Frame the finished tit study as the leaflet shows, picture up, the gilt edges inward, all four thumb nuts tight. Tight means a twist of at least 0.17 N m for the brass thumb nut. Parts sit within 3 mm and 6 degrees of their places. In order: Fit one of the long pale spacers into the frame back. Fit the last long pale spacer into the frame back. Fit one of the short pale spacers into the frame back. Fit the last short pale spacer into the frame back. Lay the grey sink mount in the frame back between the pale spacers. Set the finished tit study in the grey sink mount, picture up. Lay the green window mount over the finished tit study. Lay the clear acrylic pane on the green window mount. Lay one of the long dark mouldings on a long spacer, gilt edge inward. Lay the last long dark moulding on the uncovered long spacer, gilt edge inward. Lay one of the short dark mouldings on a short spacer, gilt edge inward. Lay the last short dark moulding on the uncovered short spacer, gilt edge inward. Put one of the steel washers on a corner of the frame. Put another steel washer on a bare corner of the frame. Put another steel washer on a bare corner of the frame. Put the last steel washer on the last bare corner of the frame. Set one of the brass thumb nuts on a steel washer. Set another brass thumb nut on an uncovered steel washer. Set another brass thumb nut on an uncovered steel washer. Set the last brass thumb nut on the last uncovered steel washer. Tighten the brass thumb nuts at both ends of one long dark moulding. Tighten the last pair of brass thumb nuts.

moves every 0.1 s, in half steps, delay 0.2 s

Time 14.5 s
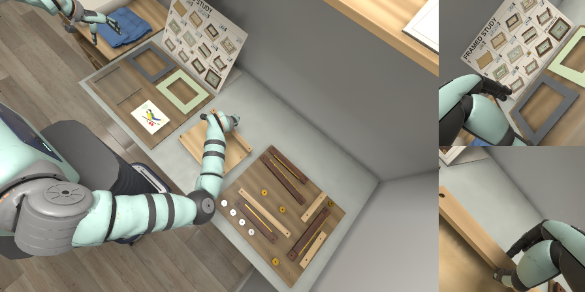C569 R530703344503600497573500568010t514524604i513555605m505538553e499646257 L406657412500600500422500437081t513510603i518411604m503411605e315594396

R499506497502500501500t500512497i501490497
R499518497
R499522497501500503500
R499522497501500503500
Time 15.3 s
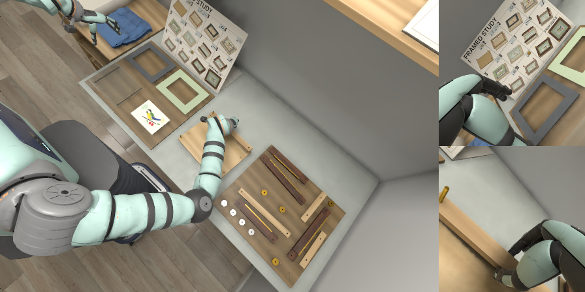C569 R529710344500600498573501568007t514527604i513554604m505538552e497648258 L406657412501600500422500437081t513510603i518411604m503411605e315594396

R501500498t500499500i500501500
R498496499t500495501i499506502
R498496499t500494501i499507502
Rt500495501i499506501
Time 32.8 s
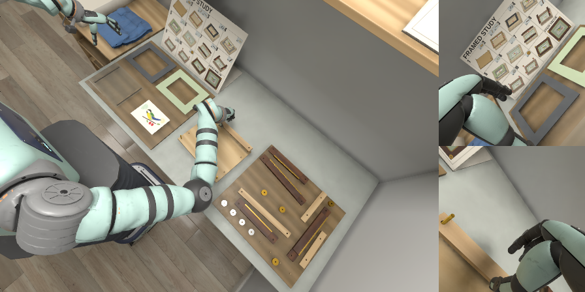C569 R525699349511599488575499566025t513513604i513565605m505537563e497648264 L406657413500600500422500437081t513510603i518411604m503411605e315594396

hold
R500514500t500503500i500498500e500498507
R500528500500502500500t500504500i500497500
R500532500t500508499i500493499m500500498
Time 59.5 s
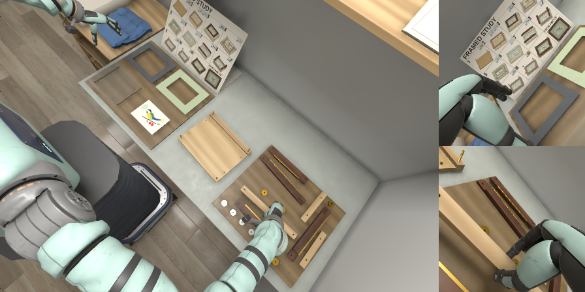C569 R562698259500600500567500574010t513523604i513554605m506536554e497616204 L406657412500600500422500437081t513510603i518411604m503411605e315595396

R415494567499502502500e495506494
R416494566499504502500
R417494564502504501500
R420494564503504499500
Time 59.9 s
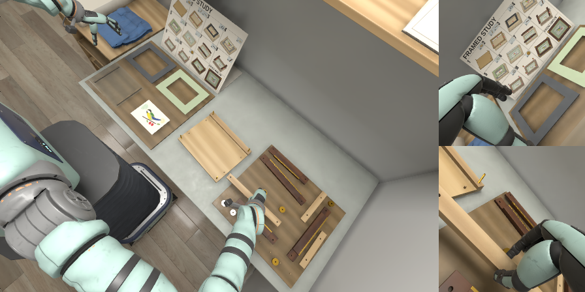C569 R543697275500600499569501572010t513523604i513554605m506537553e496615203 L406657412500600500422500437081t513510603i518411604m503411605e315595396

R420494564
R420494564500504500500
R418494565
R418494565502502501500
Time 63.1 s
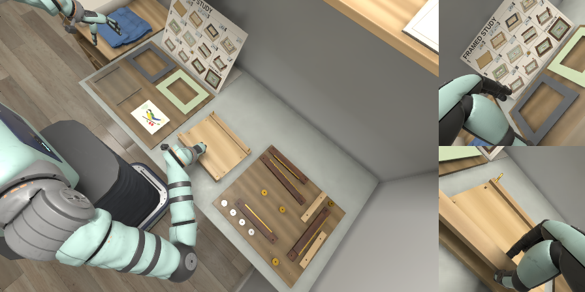C569 R496703313500600499574501567010t513523604i513554605m506537553e488654223 L406657412500600500422500437081t513510603i518411604m503411605e315594396

R499498497500498500500
R499498497500500500500
R498498496
hold
R499498497
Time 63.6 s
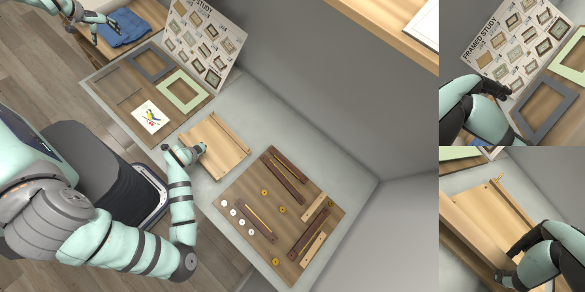C569 R496703313500600499574501567010t513523604i513554605m506537553e488654223 L406657412500600500422500437081t513510603i518411604m503411605e315594396

R501498498
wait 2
R502500501500498500500
hold
R499500497
hold
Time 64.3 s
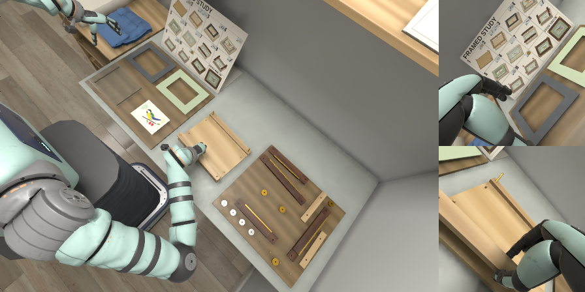C569 R496703313500600499574501568010t513523604i513554605m506537553e488654223 L406657412500600500422500437081t513510603i518411604m503411605e315594396

hold
hold
hold
R501508498
R499518497502500501500
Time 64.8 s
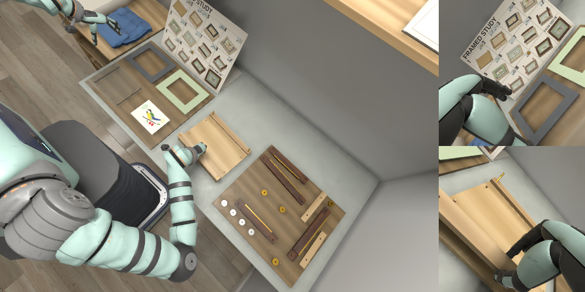C569 R496703313500600499574501568010t513523604i513554605m506537553e488654223 L406657412500600500422500437081t513510603i518411604m503411605e315594396

R499520497
R499520497502500501500
R499520497502500501500
R499520497502500501500
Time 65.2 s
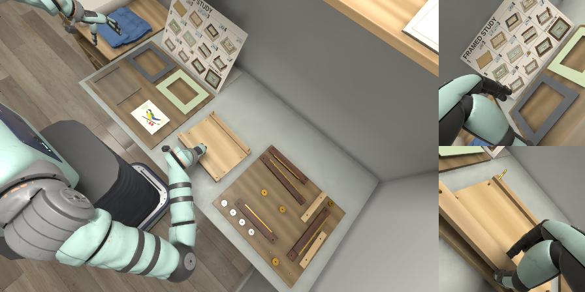C569 R496708313499600500574501568010t513523604i513554605m506537553e487655223 L406657412500600500422500437081t513510603i518411604m503411605e315594396

R499512497
R499506497t499509497i501492498
R498502499t500503499i501497499
R498500499t500499500i500501500
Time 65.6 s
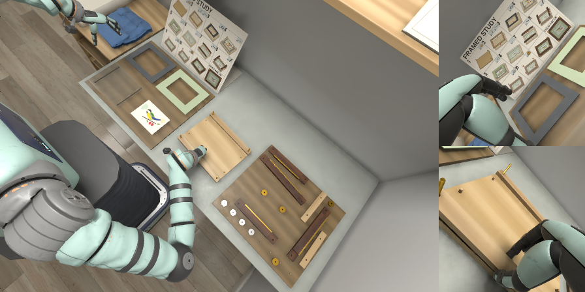C569 R496711313498600501574501568010t513523604i513554605m506537553e486656223 L406657412500600500422500437081t513510603i518411604m503411605e315594396

Rt500499500i500501500
Rt500498500i500502500
Rt500498500i500502500
Rt500495500i500505500m500500501
Rt500496500i500506500m500499505
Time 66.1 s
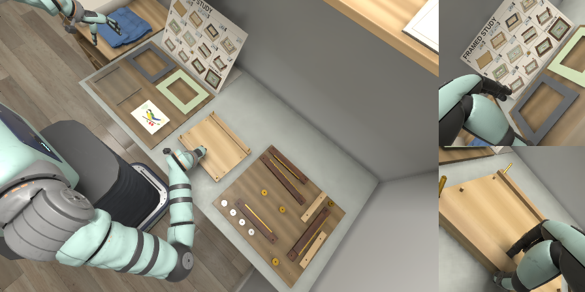C569 R496712313498600501574501568014t512520604i513557605m506537553e486656223 L406657412500600500422500437081t513510603i518411604m503411605e315594396

Rt500498500i500506500m500500505
Ri500504500m500500505
Ri500503500m499500505
hold
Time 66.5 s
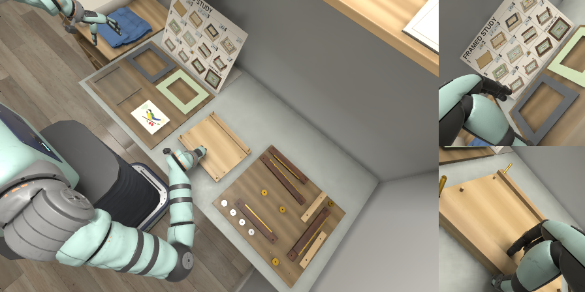C569 R496712313498600501574501568020t512517604i513563605m506537559e486656223 L406657412500600500422500437081t513510603i518411604m503411605e315594396

Ri500501500
Ri500499500m500500501
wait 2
Ri500498500e481518496
Re455540495
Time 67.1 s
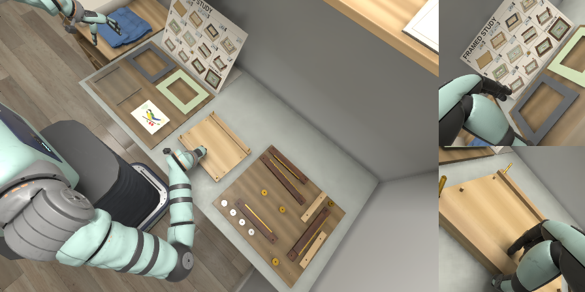C569 R496712313499600501574501568020t512517604i513563605m505536562e486656223 L406657412500600500422500437081t513510603i518411604m503411605e315594396

R498498499e439550497
R498498499500500500500e436546502
R499498497e457528502
Re484510501
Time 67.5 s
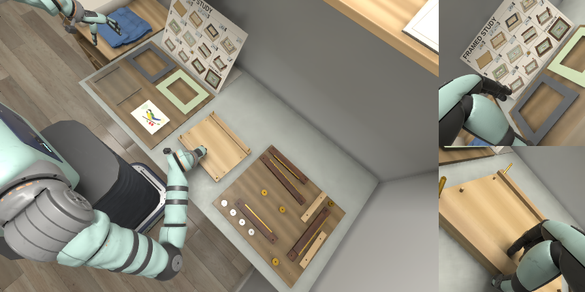C569 R496712313498600500573501568019t512517604i513562605m505536562e474665222 L406657412500600500422500437081t513510603i518411604m503411605e315594396

hold
hold
hold
R498478499
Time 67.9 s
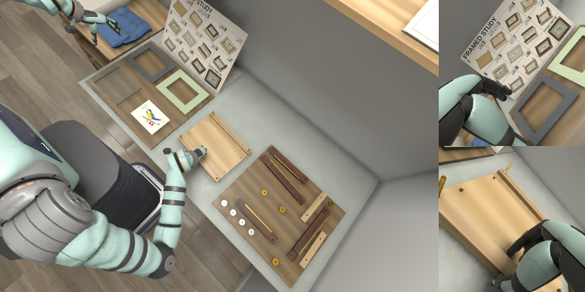C569 R496712313498600500573501568019t512517604i513562605m505536562e472666222 L406657412500600500422500437081t513510603i518411604m503411605e315595396

R499456497
R501438496
R506432492500498500500t500499500
R523446467500486500500
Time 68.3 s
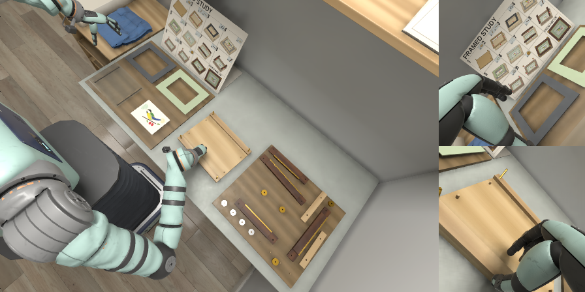C569 R496704313498600501573501568019t512517604i513562605m505536562e473666222 L406657412500600500422500437081t513510603i518411604m503411605e315595396

R540466438500472500500
R550484420500466500500
R556494415500464500500
R557498413500464500500
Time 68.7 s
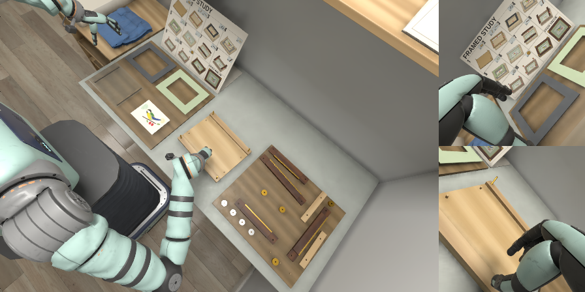C569 R504696301498600500560501580020t512516604i513562605m505536562e481652209 L406657412501600500422500437081t513510603i518411604m503411605e315594396

R557498413500462500500
R557496413500462500500
R558496416500464500500e520402475
R559496414501464498500e506440485
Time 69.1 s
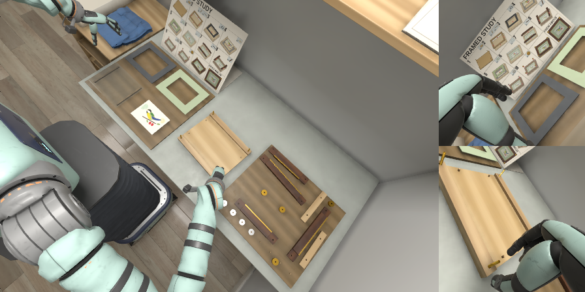C569 R518696280498600499532501595020t512516604i513562605m505536562e486628196 L406657412500600500422500437081t513510603i518411604m503411605e315595396

R559496414501464498500e490486486
R556496415501462498500e486520493
R554498415500460500500
R554498415500462500500
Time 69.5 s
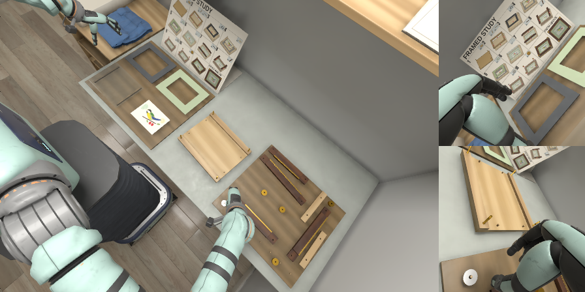C569 R530696264500600500509500600020t512516604i513562605m505536562e485622192 L406657412500600500422500437081t513510603i518411604m503411605e315594396

R555500417500462500500
R555498417498462499500
R549498422498464499500
R529498452498476499500
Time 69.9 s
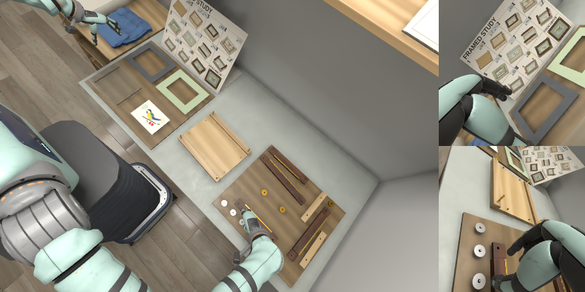C569 R543696245500600501481499598020t512516604i513562605m505536562e487628197 L406657412500600500422500437081t513510603i518411604m503411605e315594396

hold
R496498499497498501500
hold
hold
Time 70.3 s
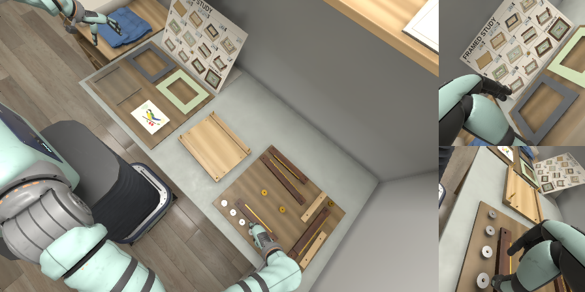C569 R547696239500600501471499596020t512516604i513562605m505536562e490629201 L406657412500600500422500437081t513510603i518411604m503411605e315594396

hold
hold
R497498501
R496498502
hold
